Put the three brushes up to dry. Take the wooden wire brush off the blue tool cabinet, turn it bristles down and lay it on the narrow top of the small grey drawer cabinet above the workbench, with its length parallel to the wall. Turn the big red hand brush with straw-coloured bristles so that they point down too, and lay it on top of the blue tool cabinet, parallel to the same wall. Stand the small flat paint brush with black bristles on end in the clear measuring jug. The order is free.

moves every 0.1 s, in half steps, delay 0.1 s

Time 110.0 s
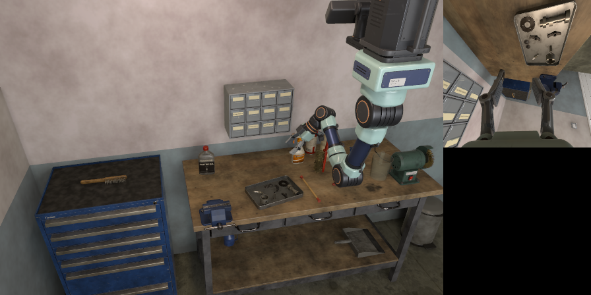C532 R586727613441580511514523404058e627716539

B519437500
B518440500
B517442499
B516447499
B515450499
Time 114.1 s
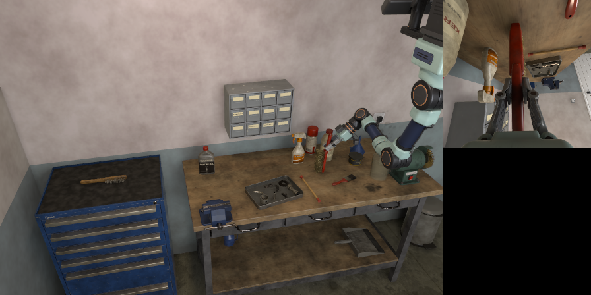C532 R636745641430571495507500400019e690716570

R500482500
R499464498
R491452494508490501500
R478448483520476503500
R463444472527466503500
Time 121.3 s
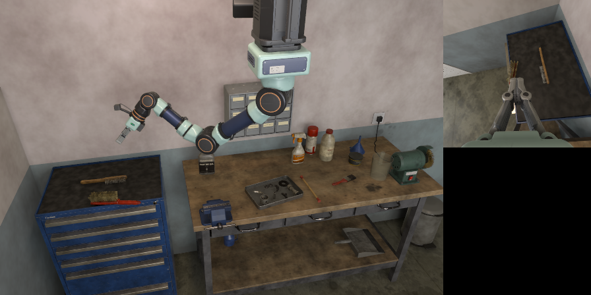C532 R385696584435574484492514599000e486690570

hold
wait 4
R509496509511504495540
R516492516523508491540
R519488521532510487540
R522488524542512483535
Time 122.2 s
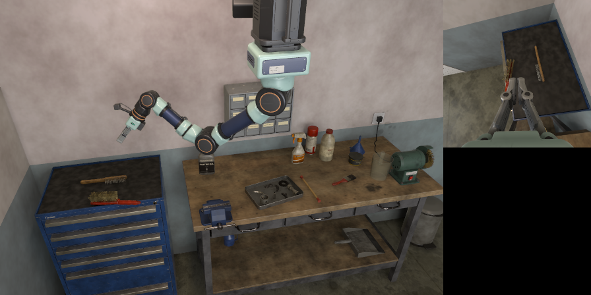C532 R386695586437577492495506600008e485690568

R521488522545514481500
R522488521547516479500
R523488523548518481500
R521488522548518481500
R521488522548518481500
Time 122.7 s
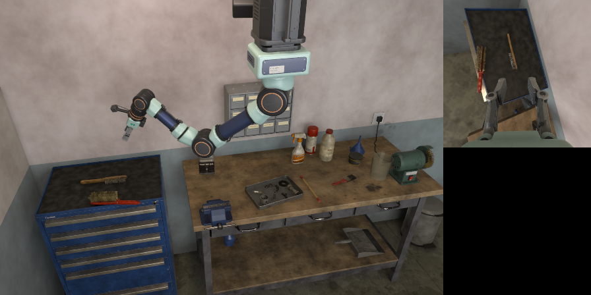C532 R392692592451581532506467594043e482689560

R521486522548518481500
R522486521548520481500
R521484519548520481500
R521484519548520481500
R521484519548520481500
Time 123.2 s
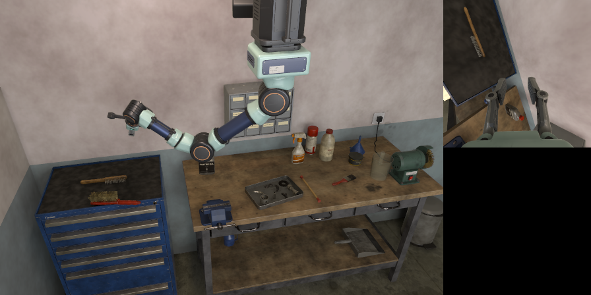C532 R398688598474566571511429570043e480688551

R521486519546520482500
R523486518545520481500
R524484520545520481500
R523484518543520482500
R522484517542520483500
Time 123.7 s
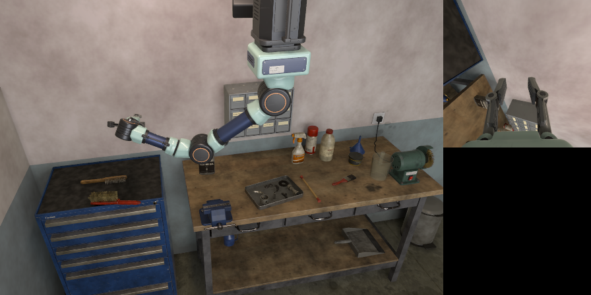C532 R404684603499532595505405532043e479687547

R522484517537518484500
R520486518530514486500
R519490516522512489500
R511494509
R502498503503502498500
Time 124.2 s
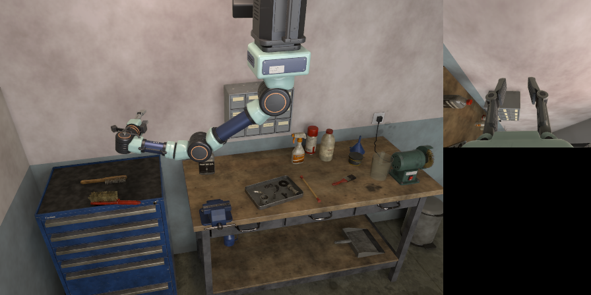C532 R410680608516500599494400501043e477685548

hold
hold
hold
B494502500
B484508500
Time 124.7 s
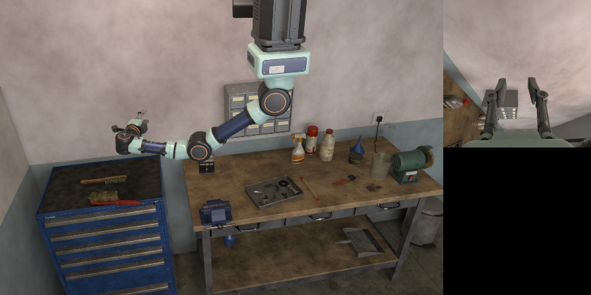C532 R410680608517498599493400499043e477685548

B473514500
B464519500
B456523500
B450526500
B446528500
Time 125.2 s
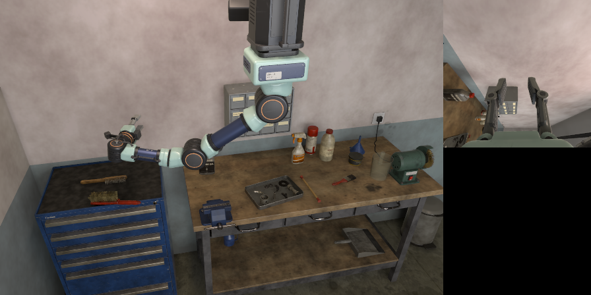C532 R405680591517498599493400500043e472685531

B444530500
B445529501
B448527501
B453524500
B459521500
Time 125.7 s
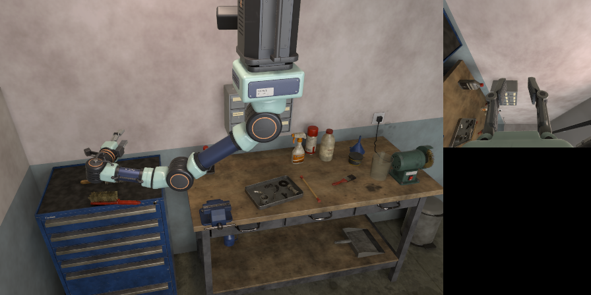C532 R395680559516498599493400500043e462685499

B468517500
B478512500
B489506500
hold
hold
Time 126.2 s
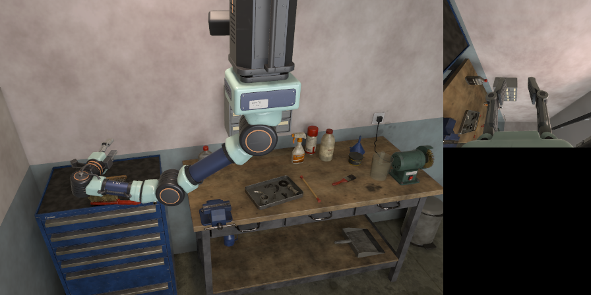C532 R389680542516499599493400500043e456685482

hold
hold
hold
R500502500
R500508500e500508500
R500514500e500516500
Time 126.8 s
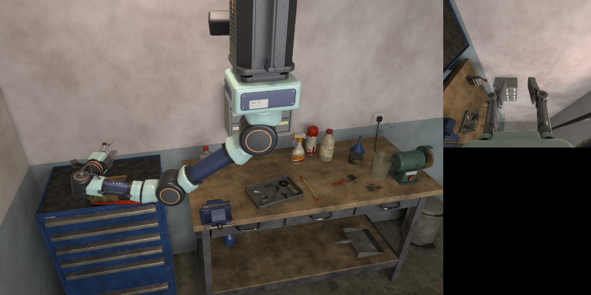C532 R390680542516498599493400500043e457685483

R500520500e500522500
R500528500e500528500
R500536500e500536500
R500540500e500540500
R500546500e500542500
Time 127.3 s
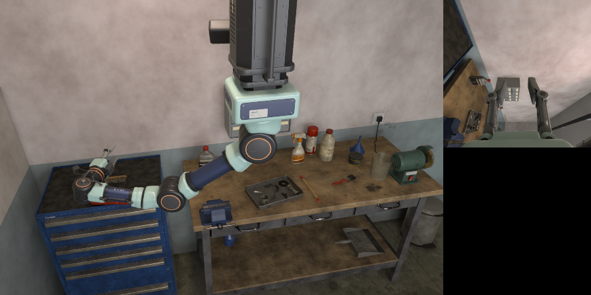C532 R390688542516498599493400500043e457692483

R500552500e500542500
R500546500e500542500
R500542500e500542500
R500542500e500542500
R500542500e500542500
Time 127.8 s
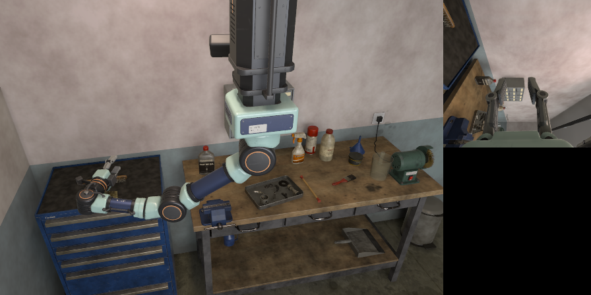C532 R390701542516498599493400500043e457703483

R500540500e500542500
R500540500e500540500
R500540500e500540500
R500542500e500540500
R500540500e500540500
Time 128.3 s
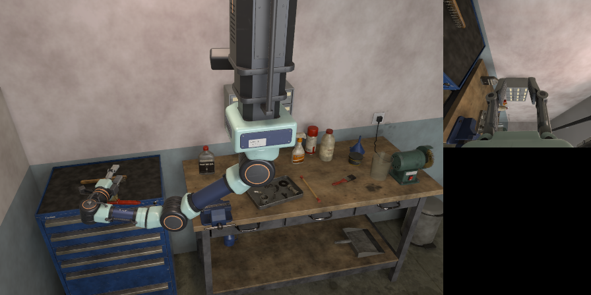C532 R390712542516498599493400500043e457715483

R500538500e500540500
R500538500e500540500
R500538500e500538500
R500538500e500538500
R500540500e500540500
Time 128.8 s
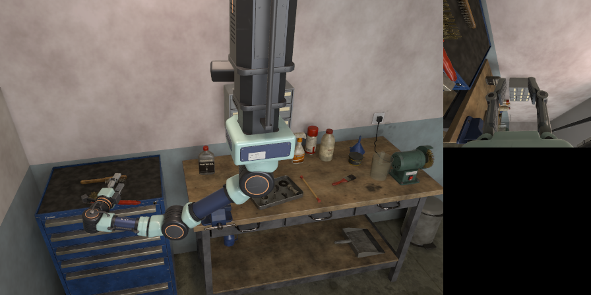C532 R390723542516498599493400500043e457725482

R500542500e500540500
R500540500e500540500
R500538500e500540500
R500540500e500540500
R500540500e500540500
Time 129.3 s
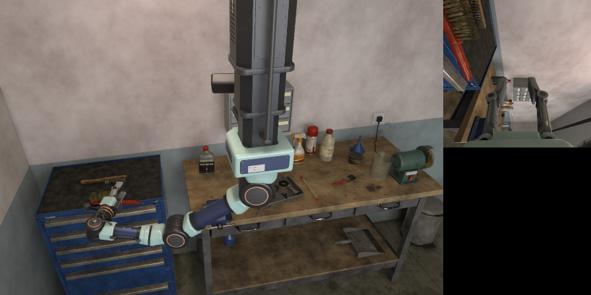C532 R390734542516498599493400500043e457736482

R500536500e500538500
R500540500e500540500
R500540500e500540500
R500538500e500540500
R500538500e500540500
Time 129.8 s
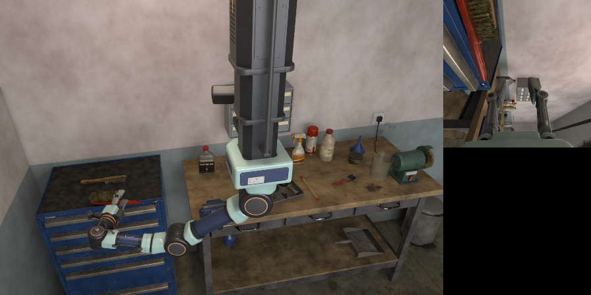C532 R390745542516498599493400500043e457747483

R500538500e500538500
R500540500e500538500
R500540500e500538500
R500538500e500538500
R500538500e500538500
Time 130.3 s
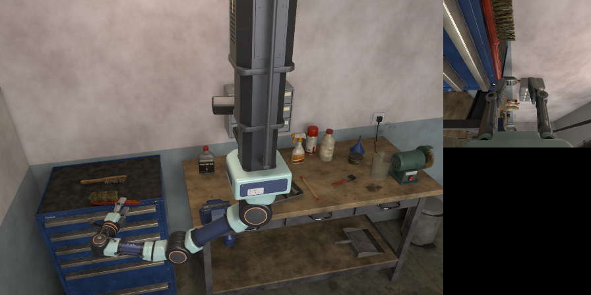C532 R390756542516498599493400500043e457758482

R500536500e500538500
R500536500e500538500
R500534500e500538500
R500528500e500538500
R500522500e500532500
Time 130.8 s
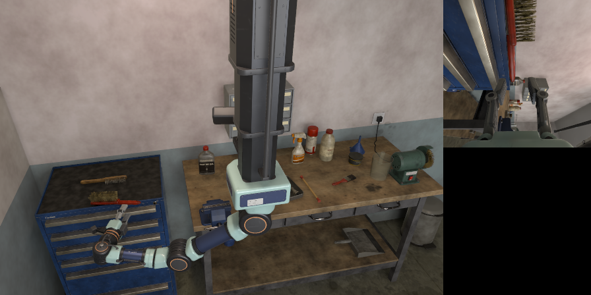C532 R390766542516498599493400500043e457768482

R500514500e500518500
Re500506500
hold
hold
R503502525498500501500
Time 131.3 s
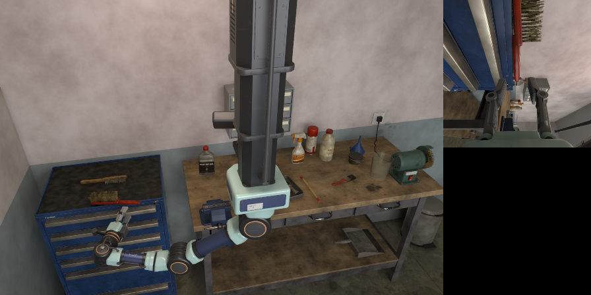C532 R390768542516498599493400500043e457773483

R507502549
R510500559500500503500
R510500552498500504500
R507500544
R506502537
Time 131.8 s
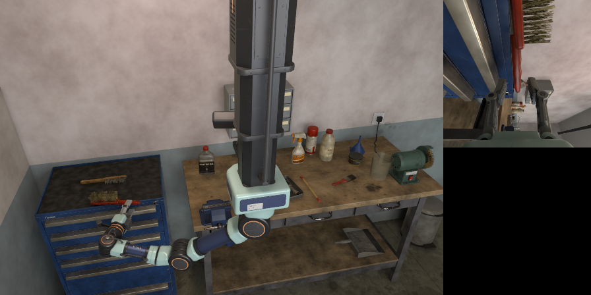C532 R392768555517500599495400501043e458774488

R505502528
R503500522
hold
hold
hold
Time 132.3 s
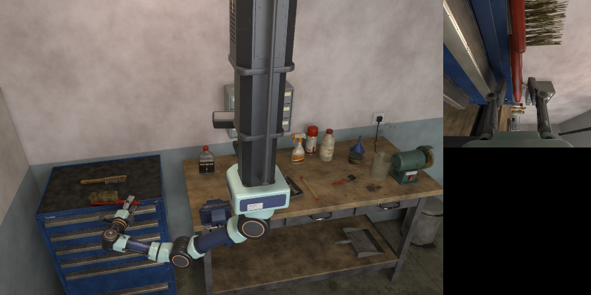C532 R393768561517500599495400501043e458774491

R500502500500500500460
R500500500500500500460
R500500500500500500460
R500500500500500500466
hold
hold
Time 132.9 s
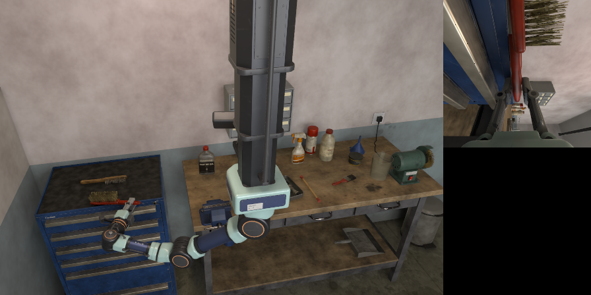C532 R393768561517500599495400501019e458774491

hold
hold
hold
hold
R502486499
R502468499500500500500
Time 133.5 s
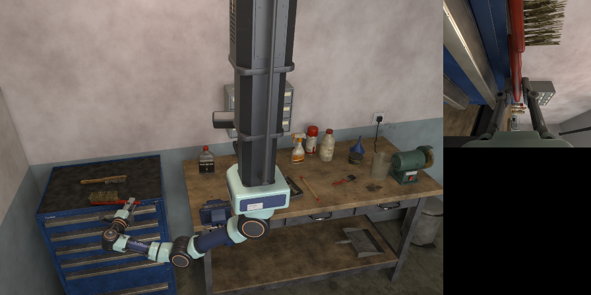C532 R393768561517500599496400501019e458774491

R497458500503498518500
R492458503503496539500
R490460507505494555500
R485460510504494565500
R482462513502494572500
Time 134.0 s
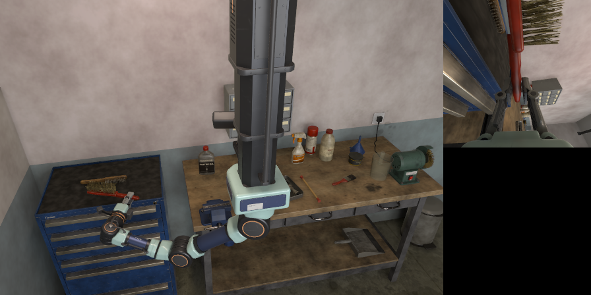C532 R391758561513502599519402500019e458773492

R477460516501492578500
R475464517502492579500
R474468518500494580500
R474472518499494582500
R474478518498494580500
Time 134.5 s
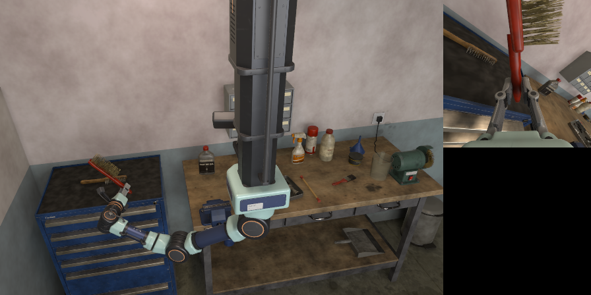C532 R386748565504507600580440501019e454768494

R472480520496496581500
R471484518493496581500
R471486518494496582500
R472490520494496582500
R472494520494496578500
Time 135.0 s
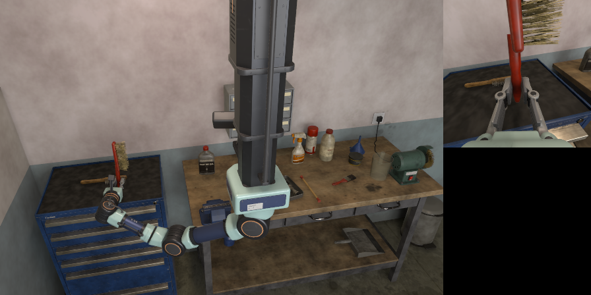C532 R378743571495510599599515504019e452763497

R471496518492496579500
R471500518490496580500
R471504518490496580500
R473508517489496579500
R476514514488496577500
